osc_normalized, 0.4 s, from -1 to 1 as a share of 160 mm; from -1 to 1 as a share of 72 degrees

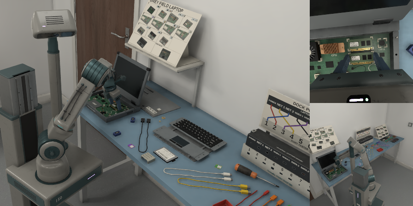R -15 508 28, 6 29 -95, 97 -23 -1, 67. Base. Camera 1124 -801 1013, -49 73 -48, 80 59 8

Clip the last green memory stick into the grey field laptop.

[0.002, 0.005, -0.049, 0.000, 0.000, 0.000, -0.05, 0.000, 0.000, 0.000]
